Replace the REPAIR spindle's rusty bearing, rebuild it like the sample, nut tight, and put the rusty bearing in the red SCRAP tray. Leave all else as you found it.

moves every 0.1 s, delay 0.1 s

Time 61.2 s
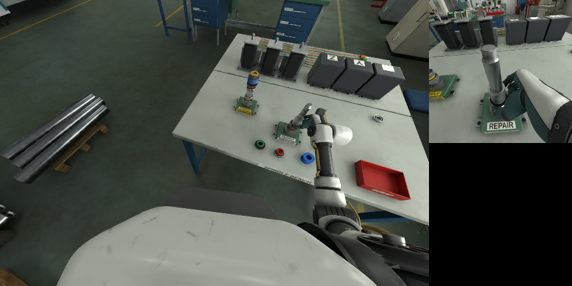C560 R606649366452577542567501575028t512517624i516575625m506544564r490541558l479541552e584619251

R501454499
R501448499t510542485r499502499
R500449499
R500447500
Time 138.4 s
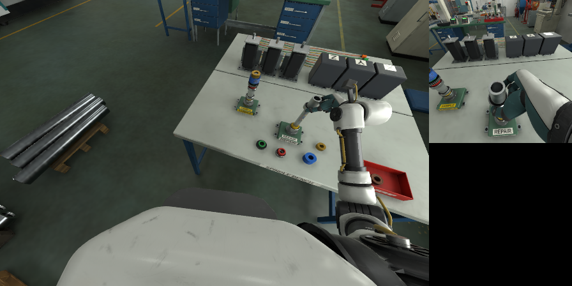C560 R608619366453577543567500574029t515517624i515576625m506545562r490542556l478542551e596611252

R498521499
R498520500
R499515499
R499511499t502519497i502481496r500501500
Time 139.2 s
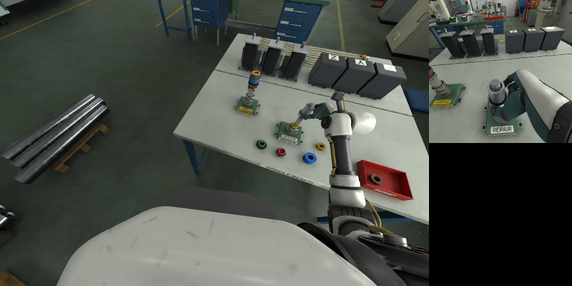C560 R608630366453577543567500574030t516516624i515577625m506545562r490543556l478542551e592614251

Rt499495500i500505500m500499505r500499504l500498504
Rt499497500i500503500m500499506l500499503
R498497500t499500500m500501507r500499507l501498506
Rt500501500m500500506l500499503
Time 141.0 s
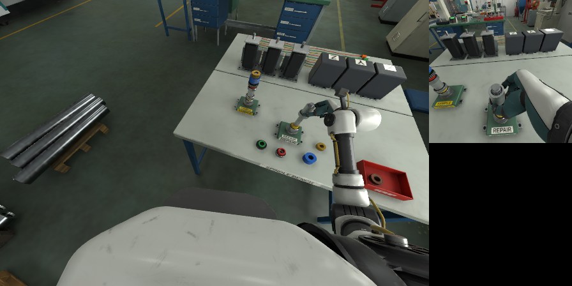C560 R608626366453577543567500574020t515522624i515571626m506544574r490540566l479539560e593613251

R499505499502500498500t501508498i501490498m500500499r500500499l500500499
R498510499502500498500t502520495i503480494m500500497r500500497l500500497
R498514499t502525492i504474491
R498519499t501526492i504473490m500500497r500500497
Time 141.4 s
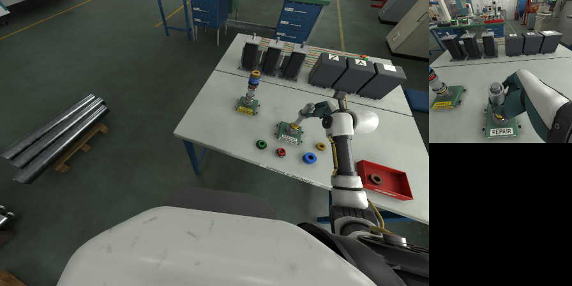C560 R608627366454577545567496574019t517523624i516570626m506544572r490540564l479539558e593614251

R498524500499500500500t500526492i503472490m500500497r500500497l501501497
R498529500m500500497
R498531501m500500497r500500497
R498531500m500500497r499500497l500500498
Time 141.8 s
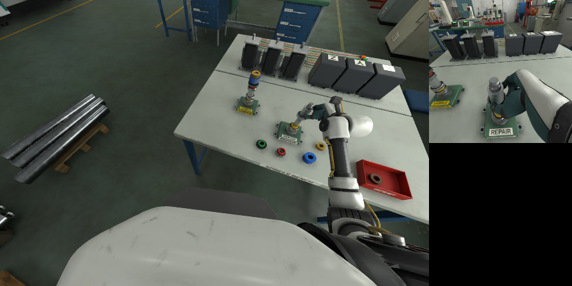C560 R609632366455576546566494575019t521523624i516570626m506544569r491540561l479540555e592615251

R497530500
R497530500m500500497r500501497l500500498
R497530500
R497524501499500500500m500500497r500501498l500501499
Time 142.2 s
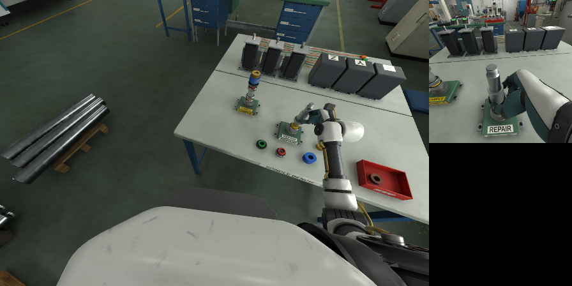C560 R609641366454577545567496574019t519523624i516570626m506544566r490541558l479540553e589617250

R498517499501500499500
R497523498501500498500
R497528499502500497500m500501499r500501499l500501499
R497530500503500496500
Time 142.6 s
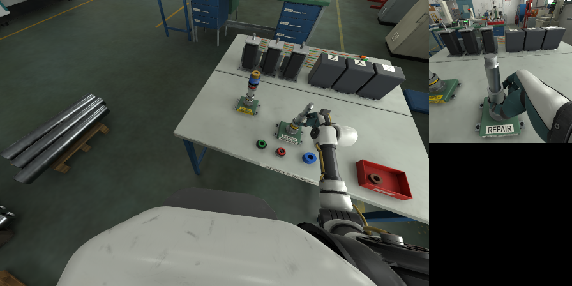C559 R609645367456576548566491575019t521523624i516570625m506544563r490541557l478541552e587618250

R496529499503501495500
R496525499502501496500
hold
hold
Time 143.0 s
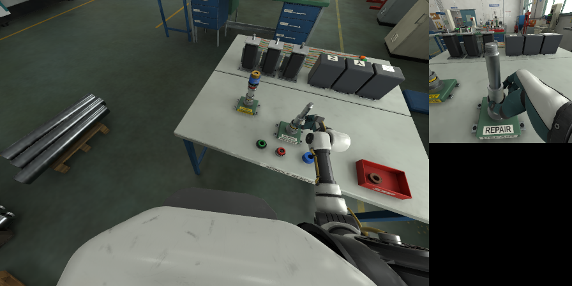C559 R609648367460575553565483574019t526524623i516571626m506545563r490542556l478542551e585620249

hold
R497519502495501502500t494521495i503475492m500500501r499501500l500500501
R497514502493501504500t492506499i501491497m500499505r499500503l501498502
R497509503492501505500t490489501i500509500m500498508r500498508l501497505
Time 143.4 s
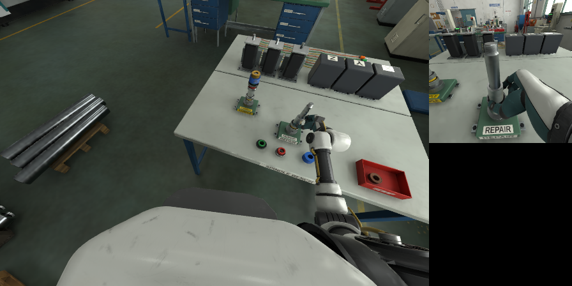C559 R609648367458575552565485574019t526524623i516570625m506545563r490542556l478542551e585620249

R496504502492501505500t489484501i499517500m500500506l501498507
R496498501492500505500t488482501i499520501m500500506r500499504l500499506
R498493499493500504500t488480500i499516500m500500505r500500502
R503486496496500502500t494490499i500504500m500500504r500500502
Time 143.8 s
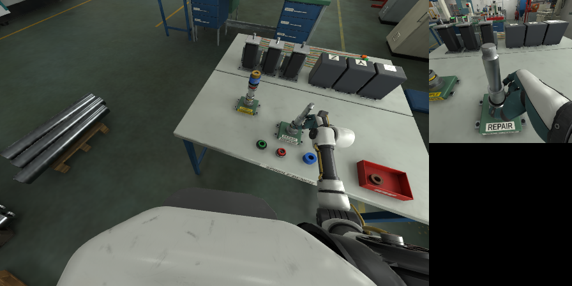C560 R608648365453576544567497575042t516509625i515587626m506544571r490540563l479539558e586619249

R509487490t500499500i500498500
R518493480t502503500r500500502
R524500472
R518506465500502500500
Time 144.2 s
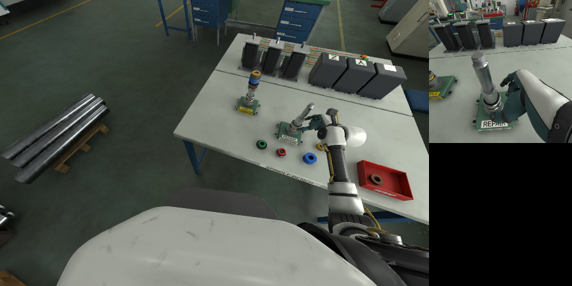C560 R613645360453577543567500574045t514505624i515587626m506544574r490540566l478539559e592616246

R504508463500505500500t501501500
R481509462500507500500
R463509464500509500500
R452509465501510500500
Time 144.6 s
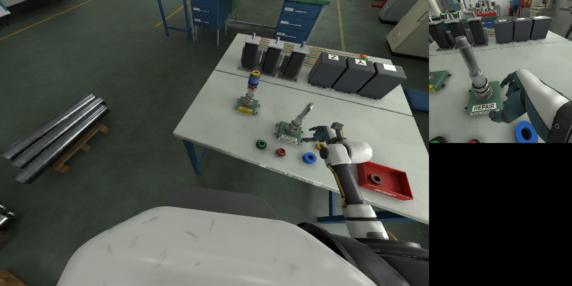C560 R614648348455577545571500571044t515506624i515587626m506544574r490540566l478539559e597612230

R451509466501510500500
R455509468500509501500
R460508470500508501500
R469506478500506500500
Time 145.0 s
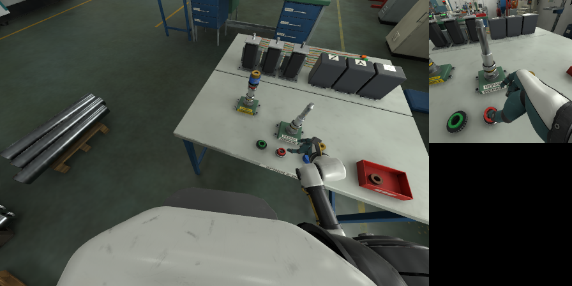C560 R595652333462577552581500559044t515506624i515587626m506544574r490540566l478539559e584620215

R479504486500504500500
R490502495
hold
hold
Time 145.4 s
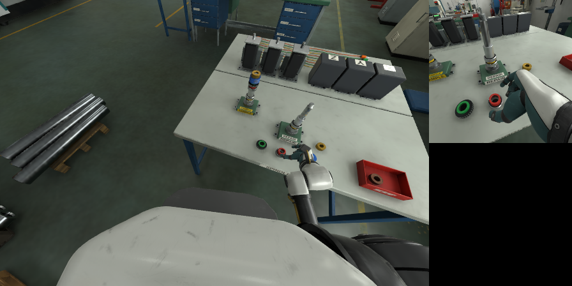C560 R588654328465576554584500555044t515506624i515587626m506544574r490540566l478539559e572624209

hold
R499499500
R499501501
R499506504
R500514508
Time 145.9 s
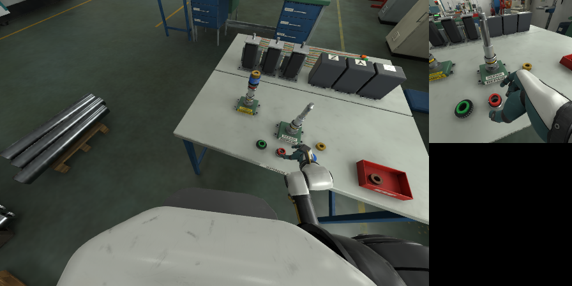C560 R588654328465577554583500555044t515506624i515587626m506544574r490540566l478539559e571624209

R501522512
R500527513
R498527512
R497523509
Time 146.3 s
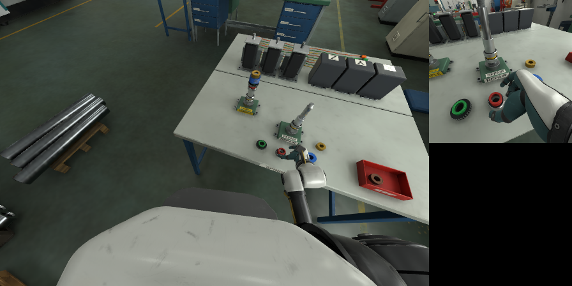C560 R588662332465577554583500555044t515506624i515587626m506544574r490540566l478539559e567626213

R497517506
R497511503
hold
hold
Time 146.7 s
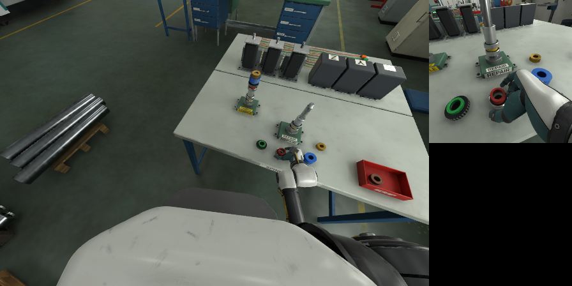C560 R588670334465577554583500555044t515506624i515587626m506544574r490540566l478539559e563629217

hold
Rt500512500i500489500
hold
Rt500512500i500489500
Rt500509500i500495500
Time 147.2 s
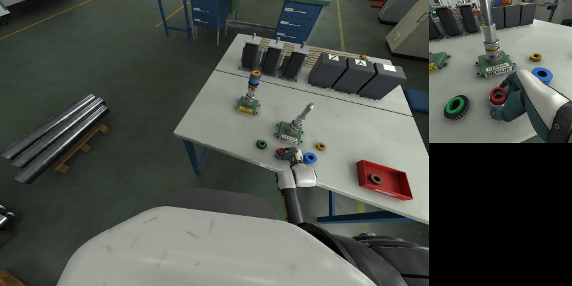C560 R588670334465577554583500555032t515514624i515579626m506544574r490540566l478539559e563629217

Rt500502500i500494499
Rt501511498i502485497m500500497r500500497l501501498
Rt502520496i503476495
Rt502523495i503477495m500500497r500500497l501501497
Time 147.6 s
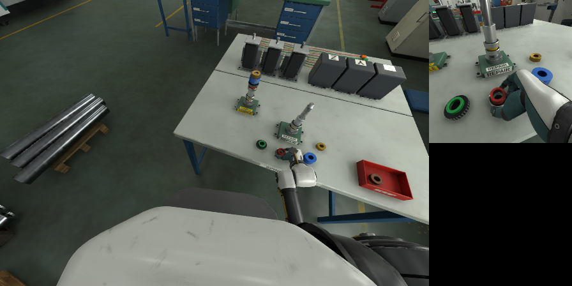C560 R588670334465577554583500555029t515516624i515576625m506544573r490540565l479539558e563629217

Rt501526494i502475494m500500497r500500497
Rm500500497r500500497l500500498
Ri503475494m500500497r500500497l500500498
Rm500500497r500500497l500500498
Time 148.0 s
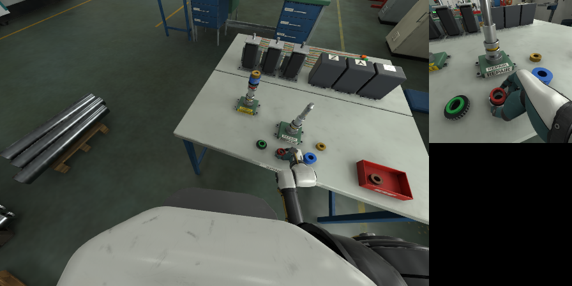C560 R588670334465577554583500555028t515517624i514576625m506544569r490540561l479540555e563629217

hold
Rm500500497r500501497l500501498
hold
R500499501m500500497l500501498
R501500501
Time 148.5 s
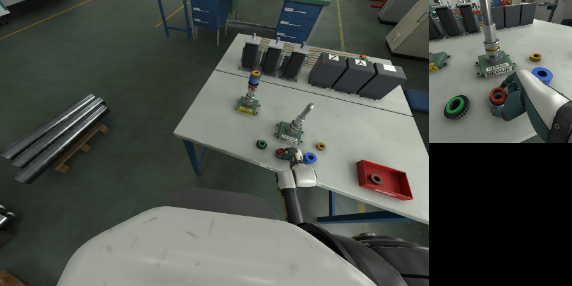C560 R588670334465577554583500555028t515517624i515576625m506544565r490541558l478541552e563629217

Rm500501498r499501499
hold
hold
R499493501r500501499l500501499
R499485501
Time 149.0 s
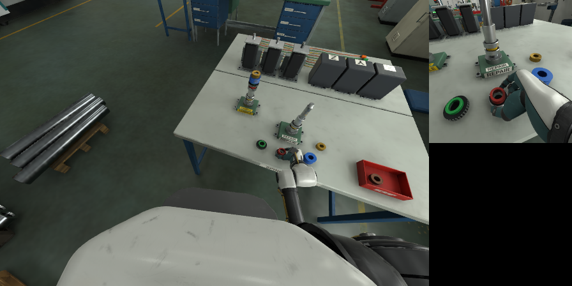C560 R588670335465577554583500555029t515517624i516576625m506545563r490542557l478541552e563629217

R500470502
R501459503
R502450506500499500500
R503447509500497500500t503525495r500501500
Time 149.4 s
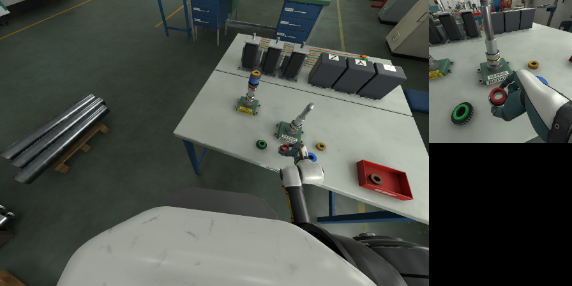C560 R588659335465577554583500555029t514517624i515576625m506545563r490542556l478542551e566628217

R506445512500496500500
R508445515500495500500
R509445516500495500500
R509445517500495500500
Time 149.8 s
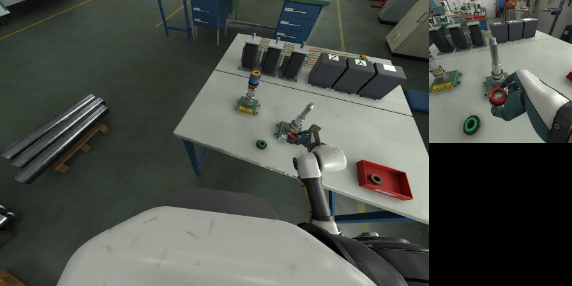C560 R591638340462577552580500560029t514517624i516576625m506545563r490543556l478542551e580623221

R509446517500495500500
R510446518500495499500t504525494
R513449523500494499500
R516455528500493500500
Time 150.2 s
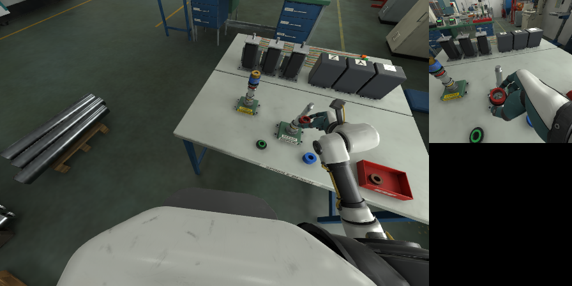C560 R595617346459577549576500565029t515517624i516576625m506545563r490543556l478542551e596613230

R520465535500493500500
R523475539500493500500
R521488537500494500500
R517500529500495500500
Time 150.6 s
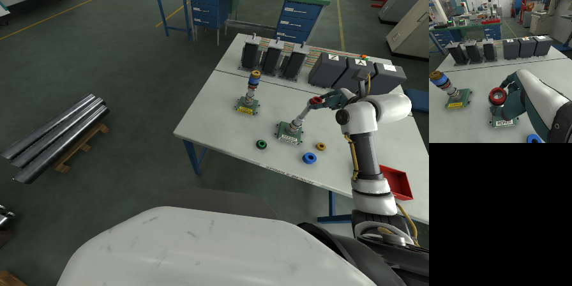C560 R604605360454577544569500572029t516517624i515576625m506545563r490543556l478542551e602607247

R510509517
R504512506
R500509500
hold
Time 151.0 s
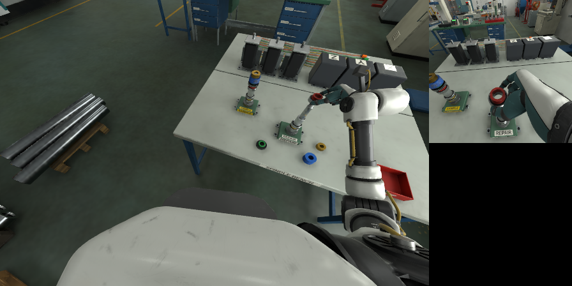C560 R608609366452577542566500575029t516517624i515576625m506545563r490543556l478542551e598607255

hold
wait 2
R498497499
R498497498
R498497498
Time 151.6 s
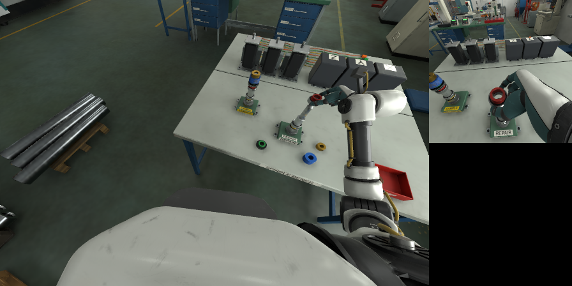C560 R608609366452577543567500574029t516517624i515576625m506545563r490543556l478542551e598608255

hold
R498497499
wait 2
R499502498
R500507498
